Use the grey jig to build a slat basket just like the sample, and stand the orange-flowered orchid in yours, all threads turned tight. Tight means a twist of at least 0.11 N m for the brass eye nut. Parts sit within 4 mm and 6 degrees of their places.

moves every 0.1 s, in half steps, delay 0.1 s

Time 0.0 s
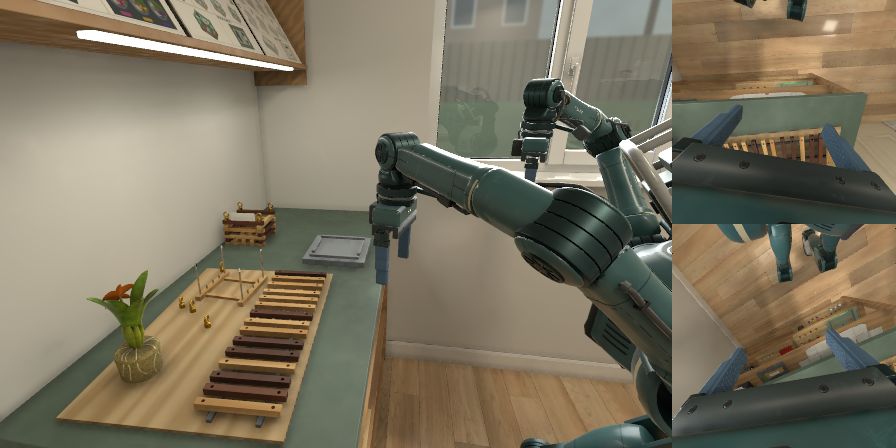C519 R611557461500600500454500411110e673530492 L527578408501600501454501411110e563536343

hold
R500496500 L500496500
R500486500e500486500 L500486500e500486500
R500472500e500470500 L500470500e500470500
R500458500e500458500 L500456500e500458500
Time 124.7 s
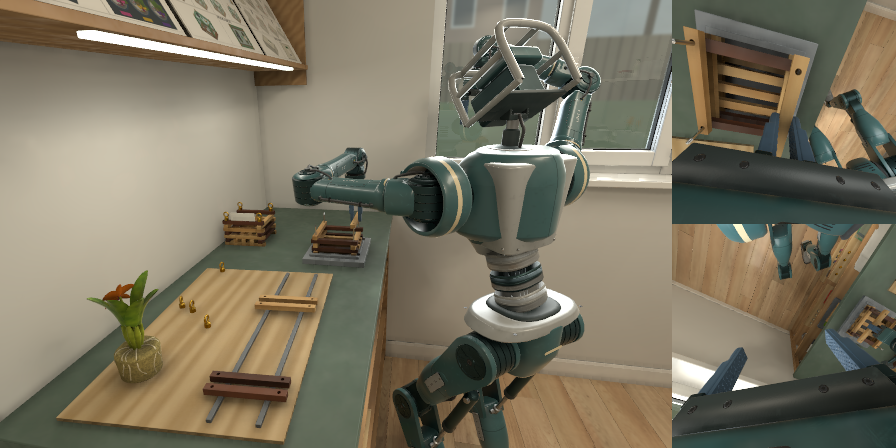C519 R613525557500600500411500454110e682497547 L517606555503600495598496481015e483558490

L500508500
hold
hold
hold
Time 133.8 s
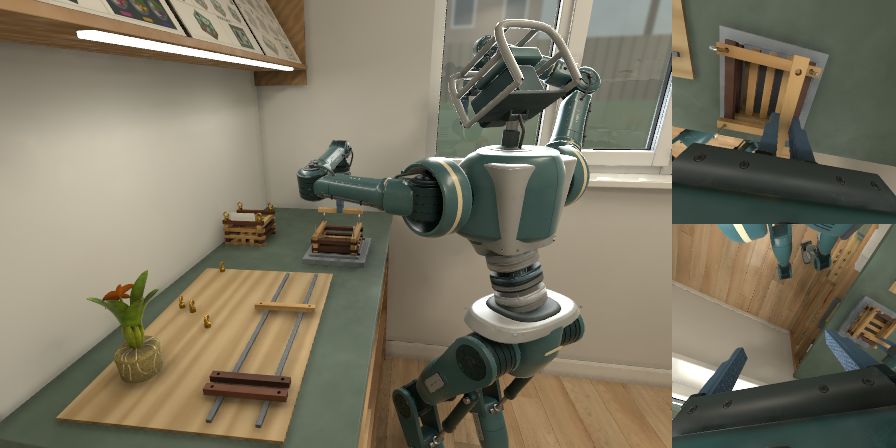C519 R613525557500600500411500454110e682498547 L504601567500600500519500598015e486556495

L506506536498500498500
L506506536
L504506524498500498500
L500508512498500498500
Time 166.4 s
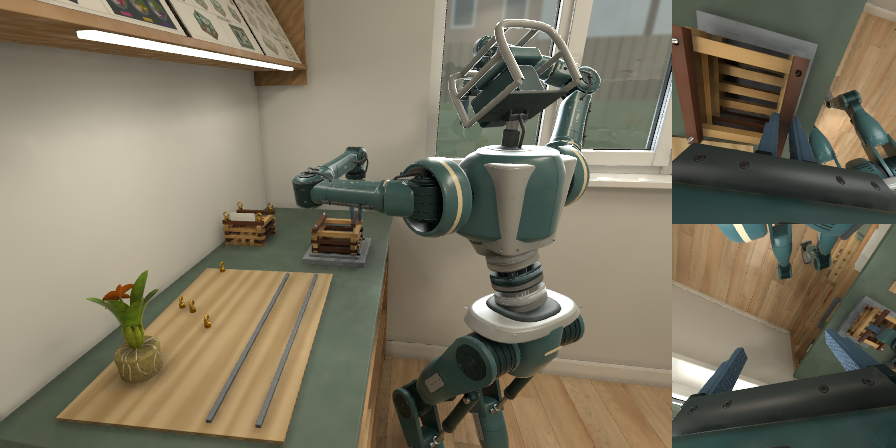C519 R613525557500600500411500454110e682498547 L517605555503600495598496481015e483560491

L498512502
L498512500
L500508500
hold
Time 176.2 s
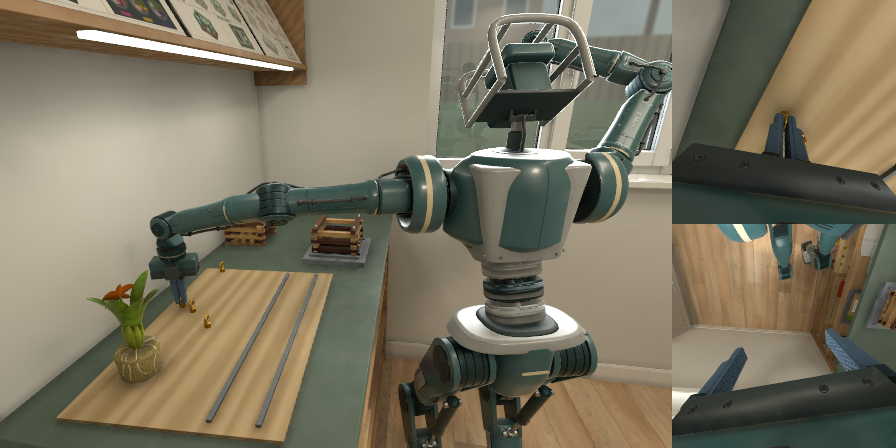C519 R639525535500600500401500488110e700497501 L395628468500600500599500517005e466558451

L520428514500492500500
L536420530500482500500e512492438
L558434548500472500500
L576458561500464500500
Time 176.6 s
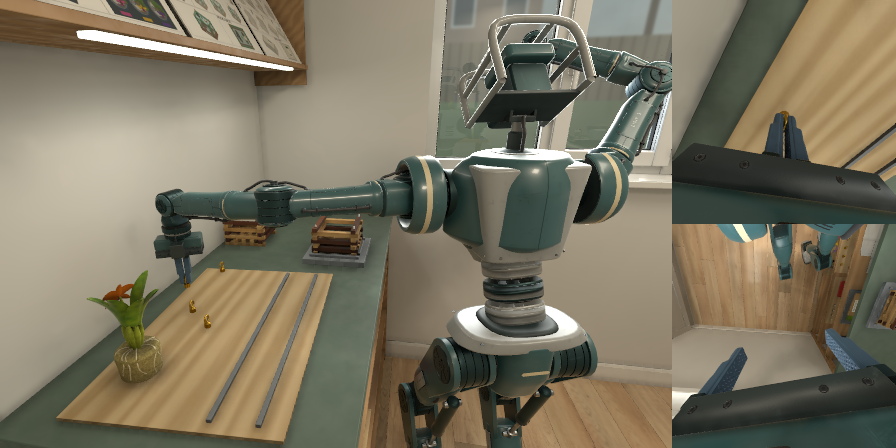C519 R639525535500600500401500488110e700498501 L402614474500600500596500528005e469555439

L586472569498462500500
L588476571500460498500
L590478573500460498500
L590480571500460498500e500504498
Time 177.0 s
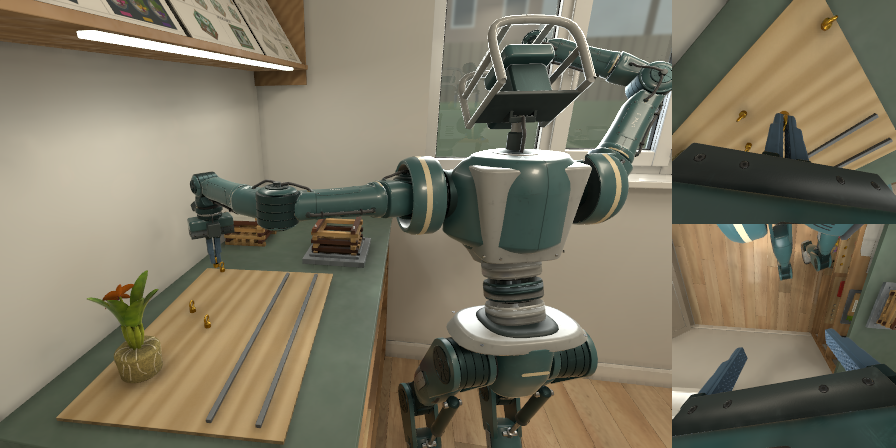C519 R639525535500600500401500488110e700498501 L420608489499600500584501554005e471554433

L588478571500460498500
L586478571500460498500
L588478571500460498500
L588476571500460498500
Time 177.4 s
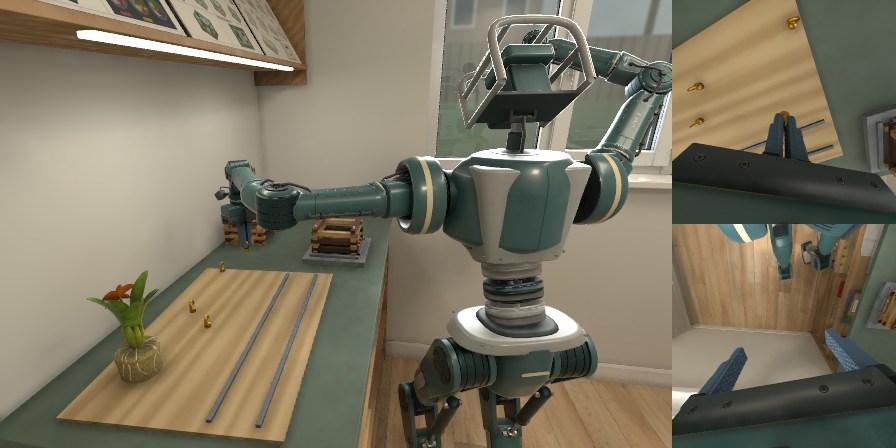C519 R639525535500600500401500488110e700498501 L439603504500600499565501576005e470554435

L586476571502460500500
L586476571500460500500
L586476571500460498500
L586476571500460498500
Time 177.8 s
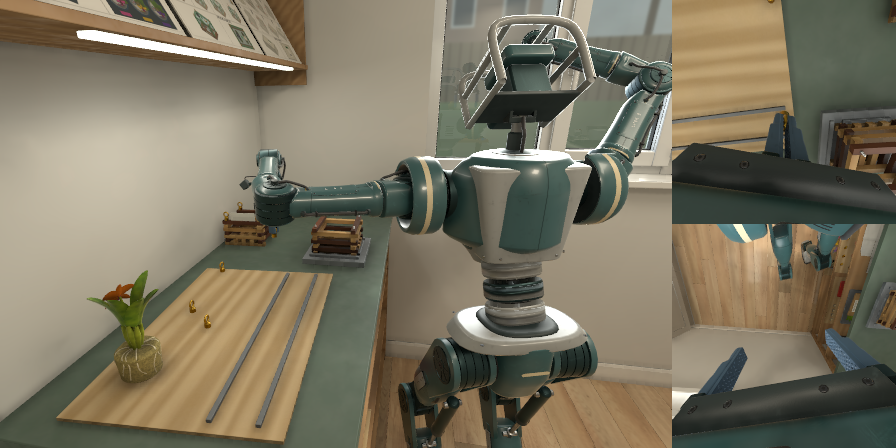C519 R639525535500600500401500488110e700498501 L457598519500600500541501591005e467555445

L586480571500460500500
L586484571500460500500
L586488571502460500500
L588492571502458500500e503500582
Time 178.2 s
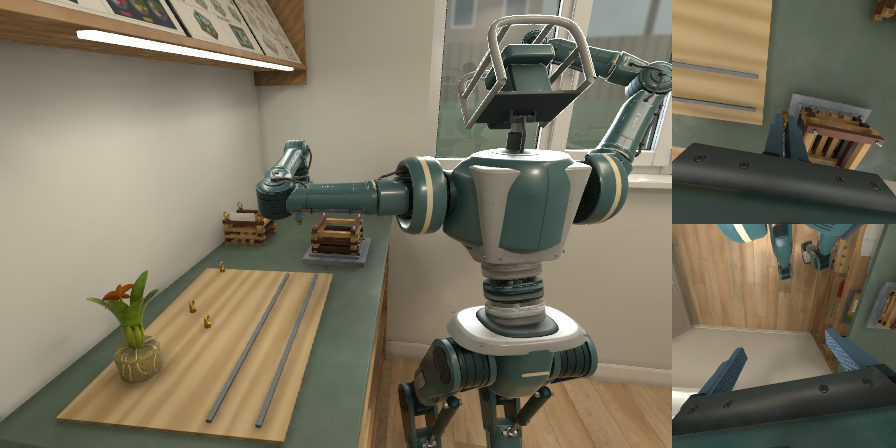C519 R639525535500600500401500488110e700498501 L475594534500600500514500599005e466556461

Re504496500 L588498573502458500500e509496588
L588502573500460500500e515500594
Re500504500 L588504573500460500500e521502594
L588504571502458498500e529502592
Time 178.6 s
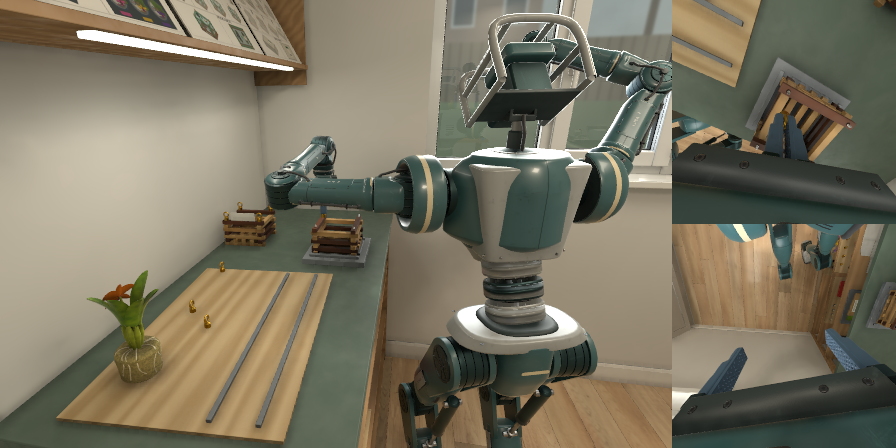C519 R639525535500600500401500488110e700497501 L494595549499600499485501599005e469556481

L586502571502458498500e537500590
L586502571500460500500e541498590
L586504571500460500500
L582504567502462500500
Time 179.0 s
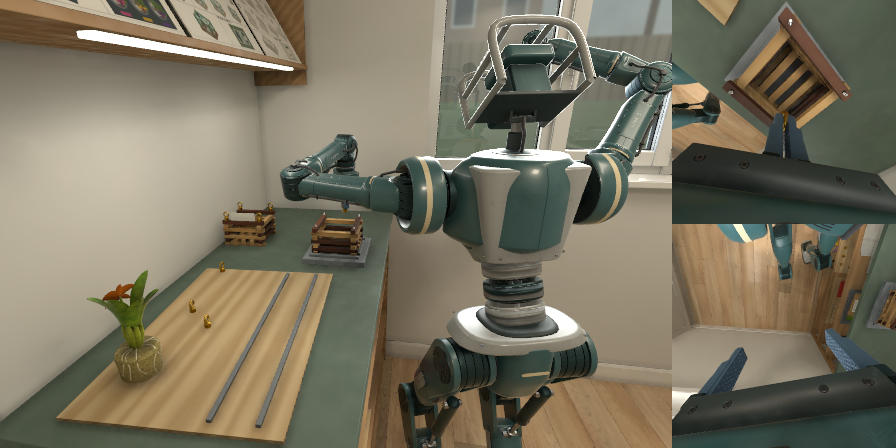C519 R639525535500600500401500488110e700497501 L512595564500600499456501590005e477556500

L564502552502470500500
L544500536502480500500
L520500518
hold
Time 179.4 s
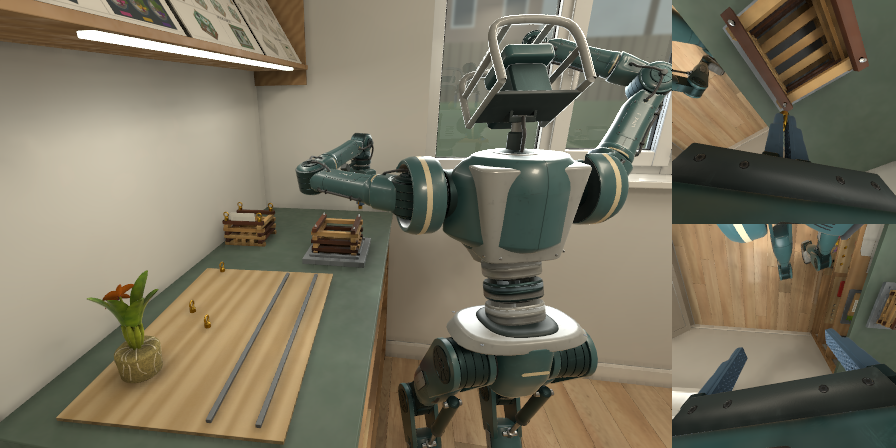C519 R639525535500600500401500488110e700497501 L523596572500600500443500582005e484555510

L498500500500500500500
hold
L498502498500498500500
L494510492500492500500
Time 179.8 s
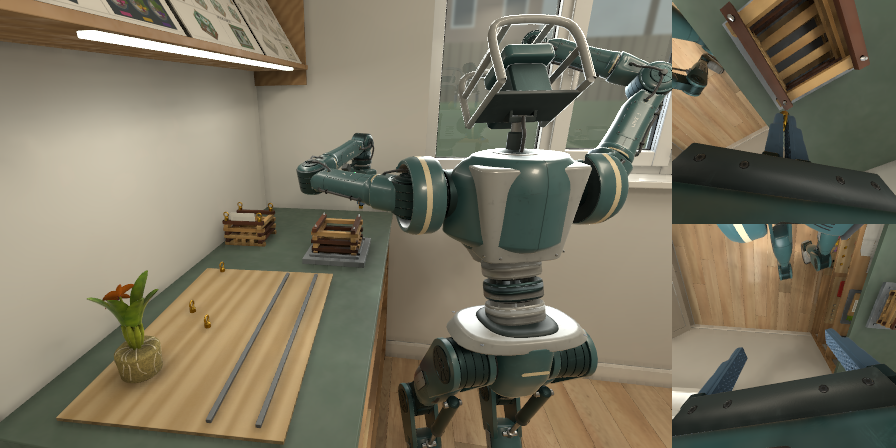C519 R639525535500600500401500488110e700498501 L522596572500600500442500582005e484556509

L488518488500484500500
L488518490500482500500
L494516494500484500500
L498512498
